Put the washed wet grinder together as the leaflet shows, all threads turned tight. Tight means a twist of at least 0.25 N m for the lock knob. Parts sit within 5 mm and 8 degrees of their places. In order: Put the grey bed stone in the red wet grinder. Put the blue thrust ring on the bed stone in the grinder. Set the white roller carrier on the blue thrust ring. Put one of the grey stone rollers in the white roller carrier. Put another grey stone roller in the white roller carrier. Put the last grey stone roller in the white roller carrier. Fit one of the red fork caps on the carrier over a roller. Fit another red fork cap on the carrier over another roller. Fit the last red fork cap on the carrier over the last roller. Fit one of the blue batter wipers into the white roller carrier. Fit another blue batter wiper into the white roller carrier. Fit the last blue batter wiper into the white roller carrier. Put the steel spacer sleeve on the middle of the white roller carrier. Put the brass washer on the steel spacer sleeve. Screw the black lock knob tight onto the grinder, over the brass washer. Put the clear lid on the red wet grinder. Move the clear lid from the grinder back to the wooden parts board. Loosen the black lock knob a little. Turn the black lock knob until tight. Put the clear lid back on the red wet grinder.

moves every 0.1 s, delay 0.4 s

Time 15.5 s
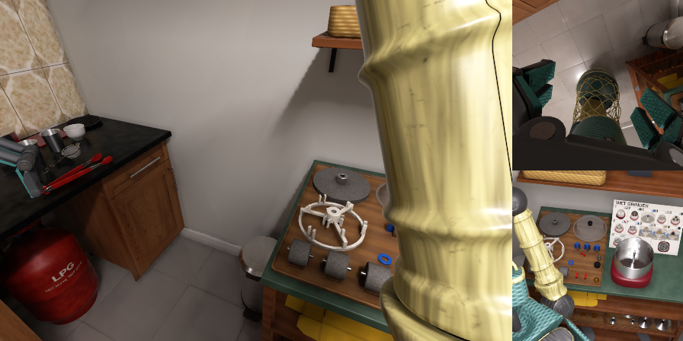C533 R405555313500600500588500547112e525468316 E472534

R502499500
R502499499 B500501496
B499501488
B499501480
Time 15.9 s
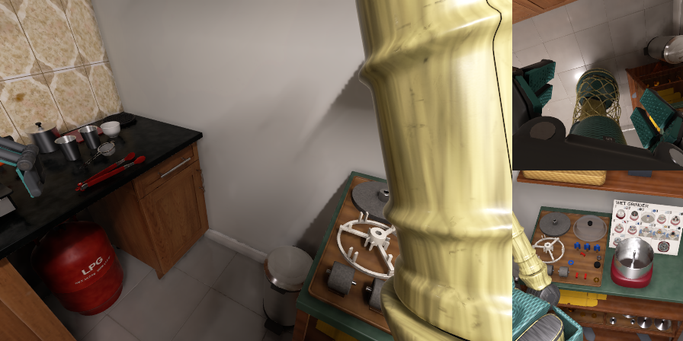C533 R405555313500600500588500547112e523468318 E472534

B499500472
R501500501 B500500465
B500500458
B499500451
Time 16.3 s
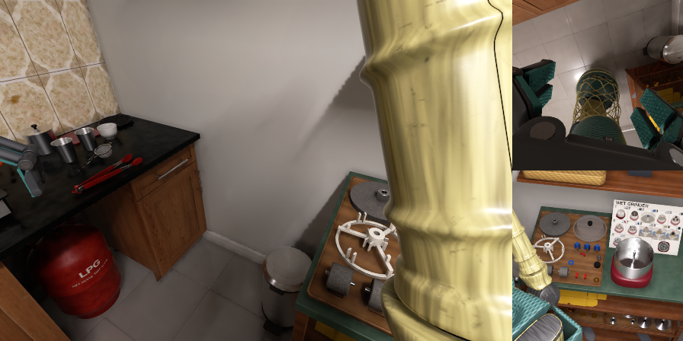C533 R405555313500600500588500547112e521468319 E472534

B500500444
B500500439
B500500434
R501500500 B500500429
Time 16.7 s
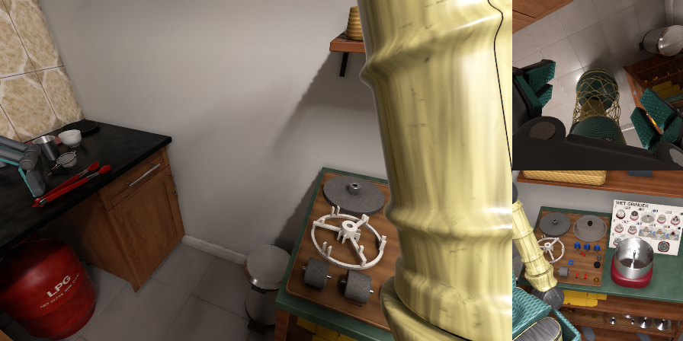C533 R405555313500600500588500547112e522468319 E472534

R501499500 B500500425
B500500423
B500500420
B501501418
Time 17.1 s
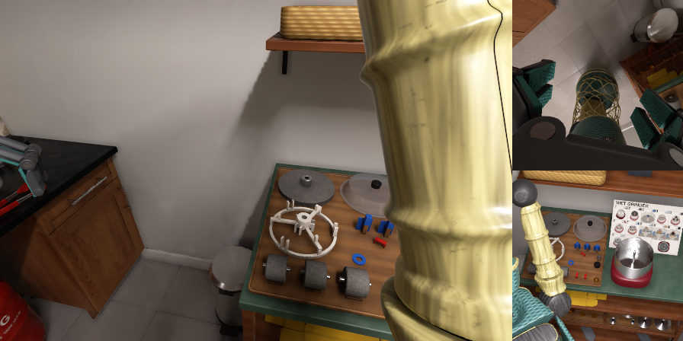C533 R405555313500600500588500547112e519468320 E472534

B501501418
B500501417
B500501419
B500501420
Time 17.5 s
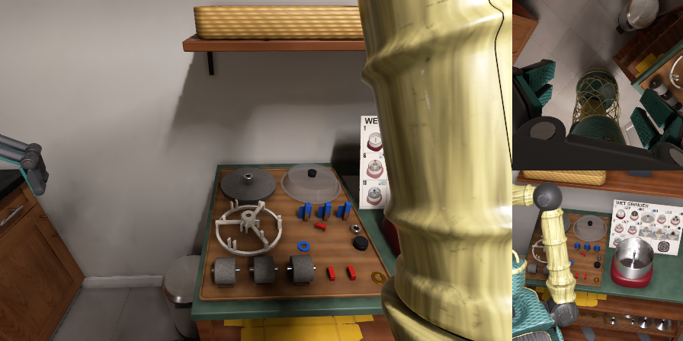C533 R405555313500600500588500547112e519468320 E472534

B500501422
B501501426
B501501429
B500501433
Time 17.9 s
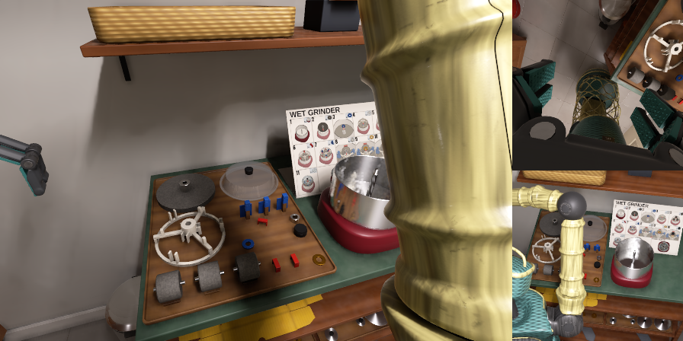C533 R405555313500600500588501547112e519468320 E472534

B500501438
B501501444
B501501450
B500501457
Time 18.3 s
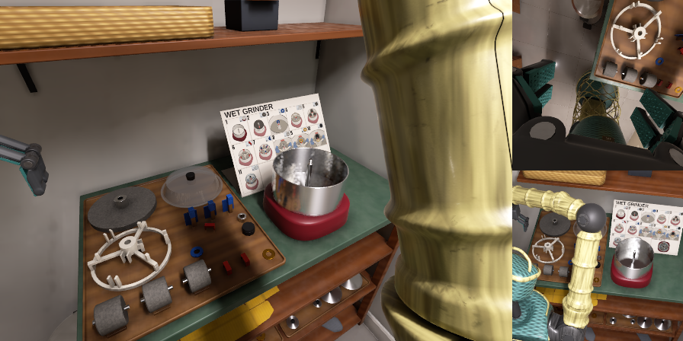C533 R405555313500600499588500547112e520468320 E472534

R499500499 B500501464
B501501472
B501501479
B500501486
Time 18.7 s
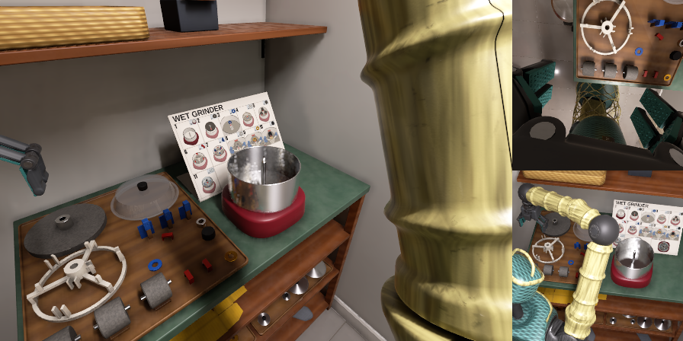C533 R405555313500600499588501547112e521468319 E472534

R499500498 B500501493
hold
R499500500
hold
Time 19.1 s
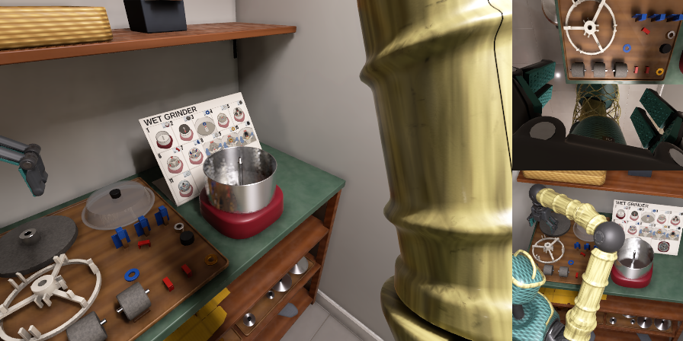C533 R405555313500600500588500547112e522468319 E472534

hold
hold
hold
hold
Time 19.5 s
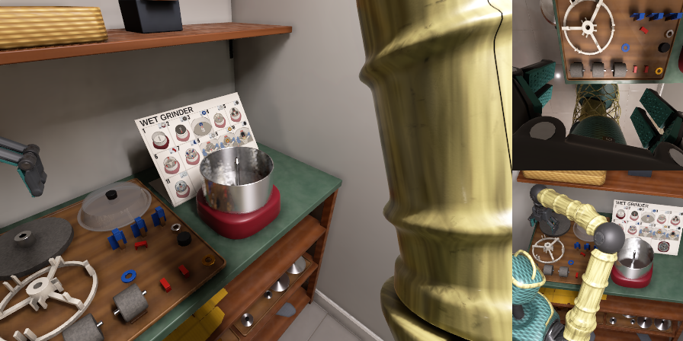C533 R405555313500600500588500547112e522468319 E472534

hold
B500500500 E501500
E516500
E545501
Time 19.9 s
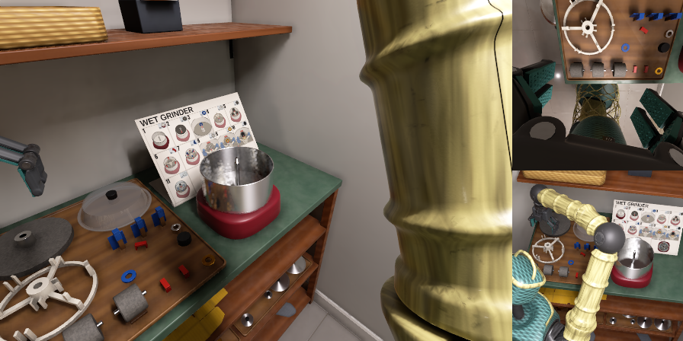C533 R405555313500600500588500547112e522468319 E472534

E578502
E603502
E610502
E597502
E567501
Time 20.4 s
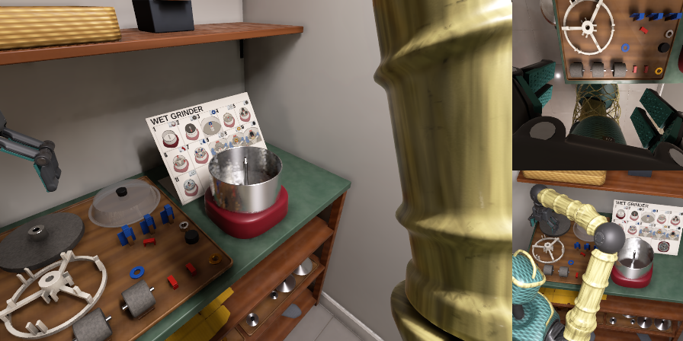C533 R411555319500600500591500541112e528468317 E475534

hold
hold
hold
hold
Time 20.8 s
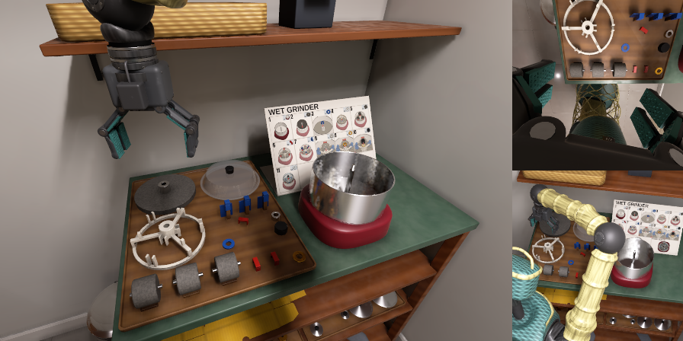C534 R460555347500600500600500498112e565468295 E501534

hold
hold
R499502496500500500460
R498506494500498500460
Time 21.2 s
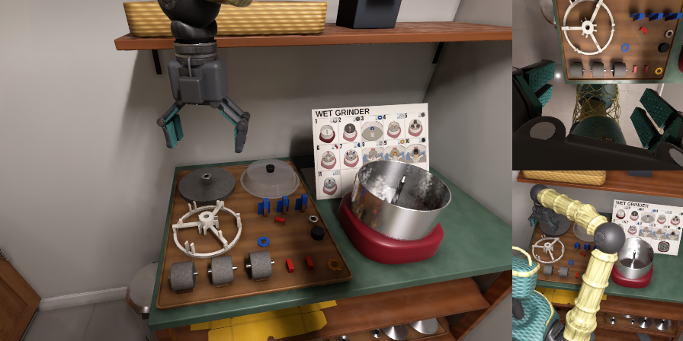C534 R475555351500600500599500486112e573468286 E508534

R496518498500495500460
R493532507500492500460
R489542521500488500500e490520533
R487545533500485500500e488528544
R487543542500482500500e486533546
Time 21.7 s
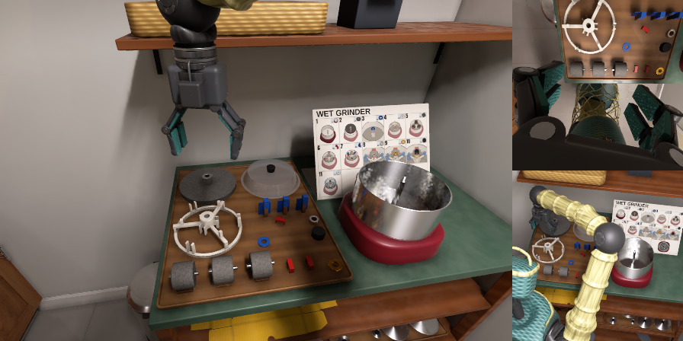C534 R475556349500600500599500487096e573468286 E508534

R487540546500480500500e486536545
R487537548501479500500e486539543
R487534551501478500500e485541541
R487532552501477500500e484542538
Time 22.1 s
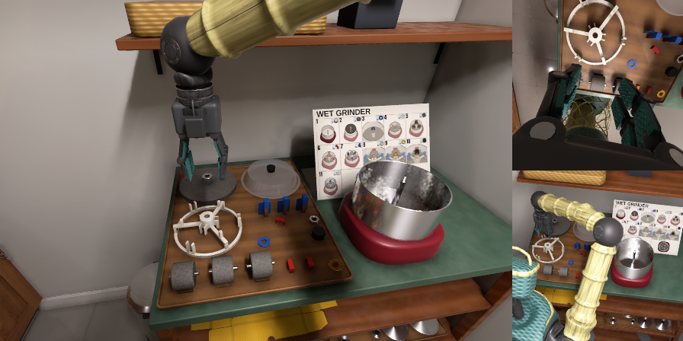C534 R470575360500600499600500508056e569476299 E508534

R487530553501478501500e483543535
R488529554501479500500e481544532
R488528555501479500500e478546530
R488526555501481500500e475545526
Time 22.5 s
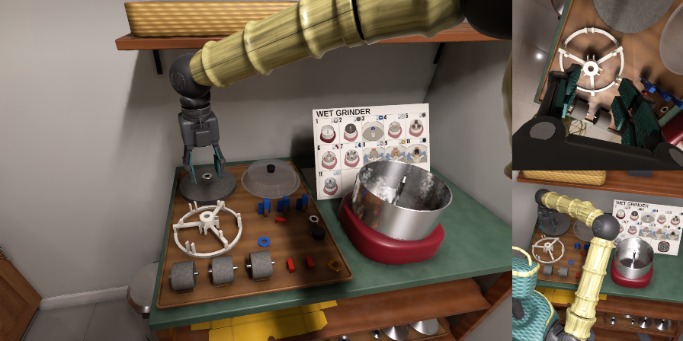C534 R465591381500600499592500539056e562493319 E508534

R488525553502483500500e474544522
R490522546502486500500
R492519537501490500500
R495514526502494500500
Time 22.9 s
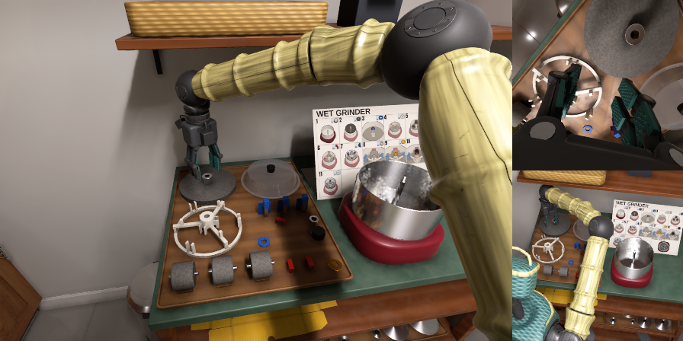C534 R460604405500600498575501567056e554513334 E508534

R497510516502497500500
R499505508
hold
hold
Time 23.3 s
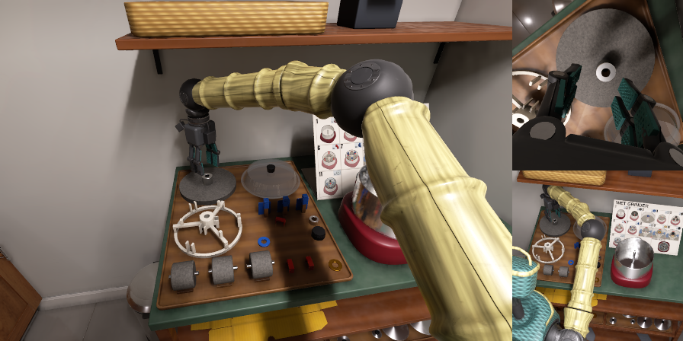C534 R456613424500600499561501579056e542531342 E508534

hold
hold
R500510499
R500520499
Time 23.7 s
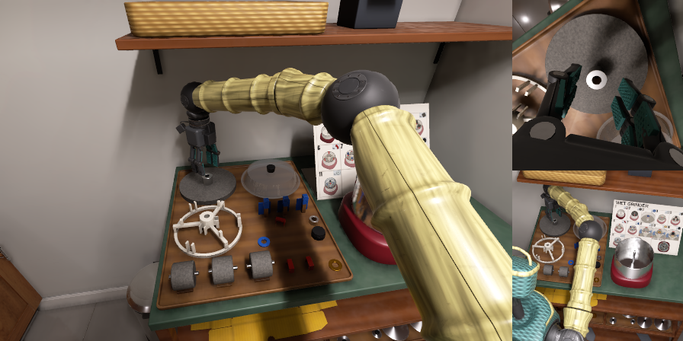C534 R455615427500600500560500580056e539535343 E508534

R499525499e502514505
R500525500
R500520500
R500512499
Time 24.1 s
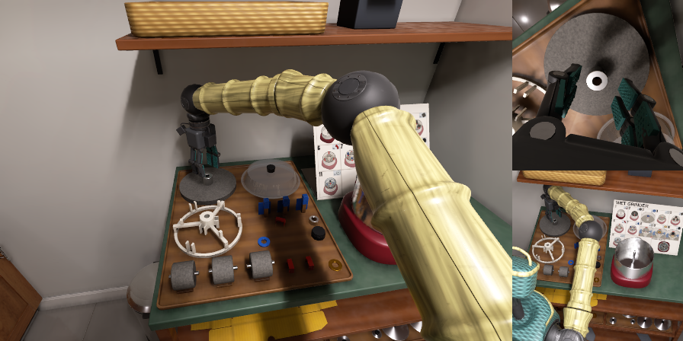C534 R455618427500600500560500580056e539536343 E508534

R500505499
hold
hold
hold
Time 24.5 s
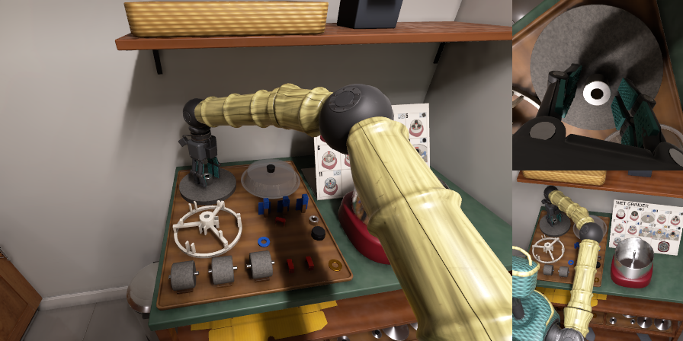C534 R455628426500600500560500580056e539541345 E508534

R500500500500500500460
R500500500500500500460
R500500500500500500460
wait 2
R500499500500500500460
R500499500500500500462
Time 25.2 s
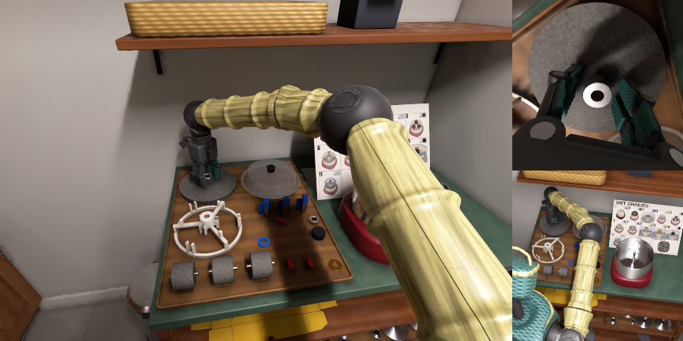C534 R455629426500600500560500580056e539542345 E508534

R500500500
hold
hold
R500490500
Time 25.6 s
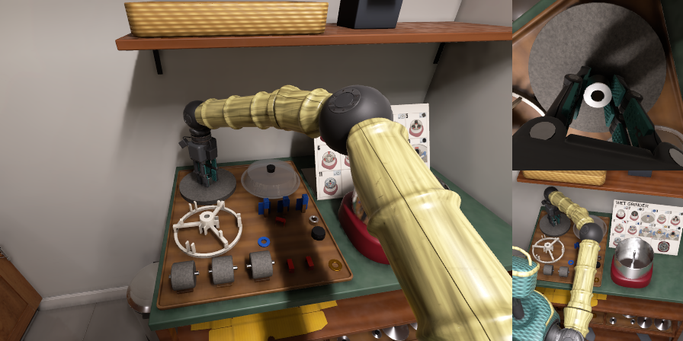C534 R455629426500600500560500580031e539542345 E508534

R500478500
R500463500
R500451498e502482495
R503455494e507481495
R507465489e513478493
R515473479500501501500e524471491
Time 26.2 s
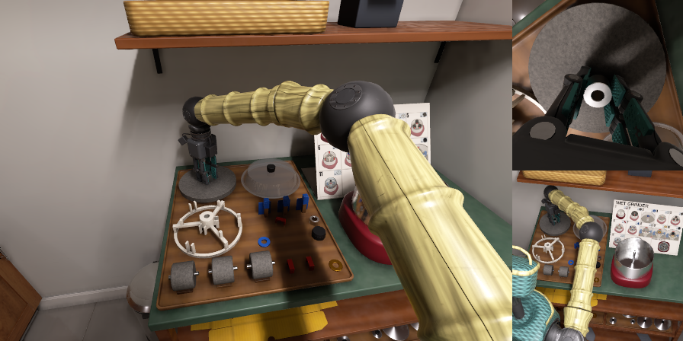C534 R455624426500600500560500580031e539540344 E508534

R523474470500502500500e534467488
R530474465500503500500e540466486
R533476464499503500500
R536478465499503500500
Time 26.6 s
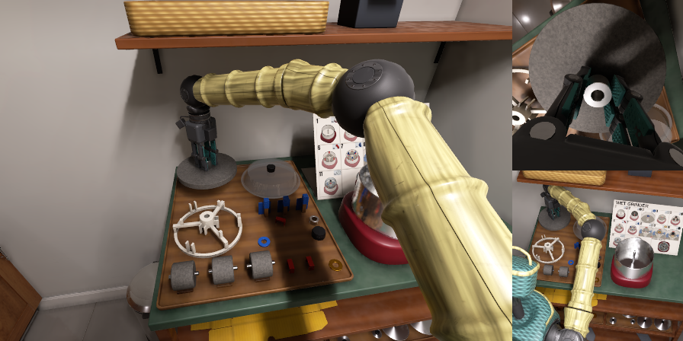C534 R457609423500600500560500580031e543531342 E508534

R537480466500503500500
R540480467500503500500e543477480
R541480469499503500500
R543481472499503500500
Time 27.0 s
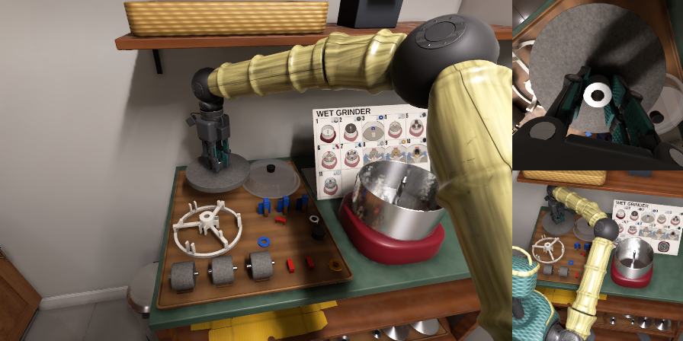C534 R468602410500600500563500578031e559517336 E508534

R543481474499504500500e541483476
R544481475499504499500e541487476
R545482477500504499500
R546483480500504500500
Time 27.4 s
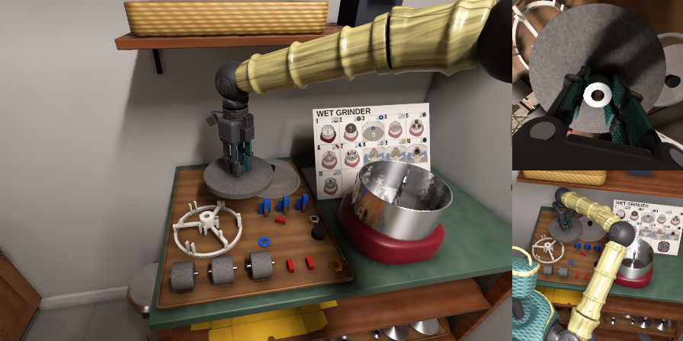C534 R487595394500600500567500574031e579506326 E508534

R547482481500504500500e541493472
R548482483499504500500
R549483485499504500500
R549483487500504500500e537499471
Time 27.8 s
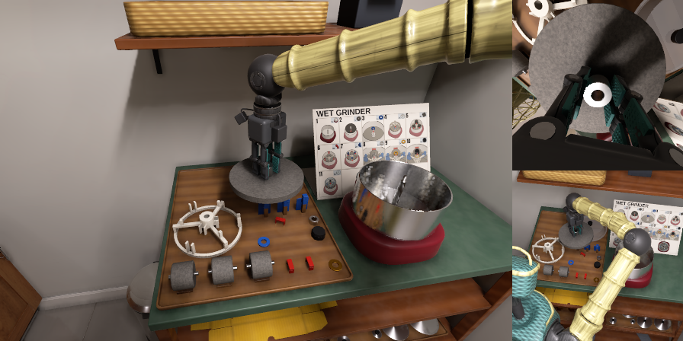C534 R505591385500600500571500571031e597500315 E508534

R548483488500504499500e537502471
R550484490500504499500
R550484492500504500500
R550484494500504500500e532507472
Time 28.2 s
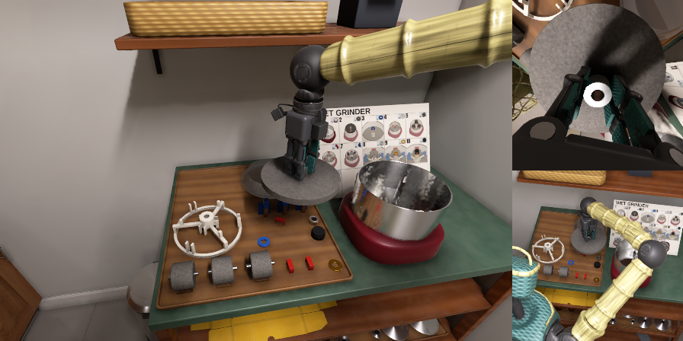C534 R528585377500600500575500566031e614497302 E508534

R550485496500504500500
R551487498500503500500
R551486500500503499500e525510477
R549487502500503499500e523512480
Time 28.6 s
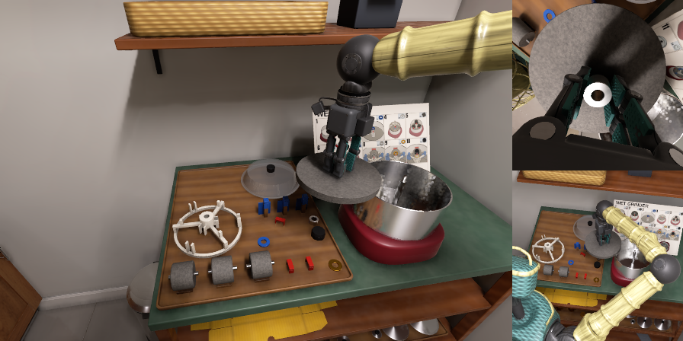C534 R550580373500600500579500561031e630499289 E508534

R547490504500503500500
R542494504500503500500
R534497504
R522500504
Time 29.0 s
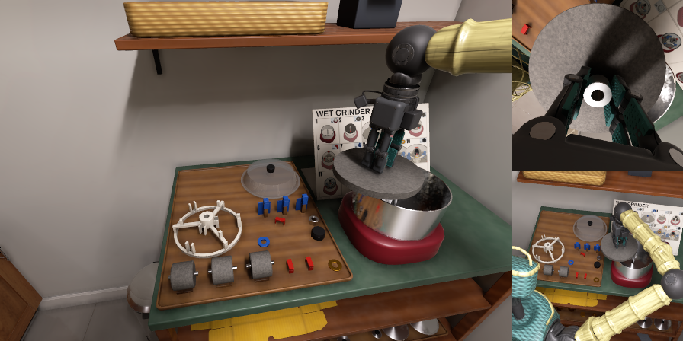C534 R573576373501600500582500557031e642503278 E508534

R512502503
R504500501
hold
hold
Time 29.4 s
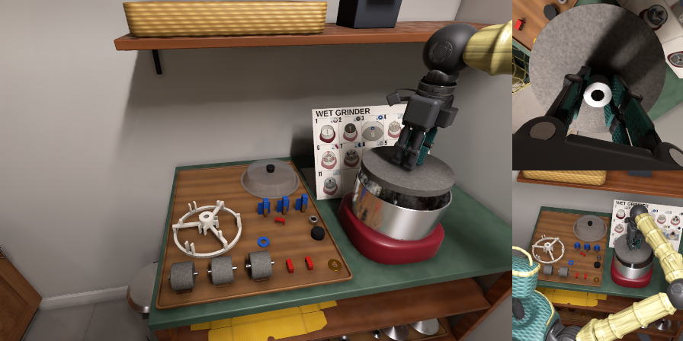C534 R590577374500600499583500555031e649508271 E508534

hold
hold
hold
R499493499
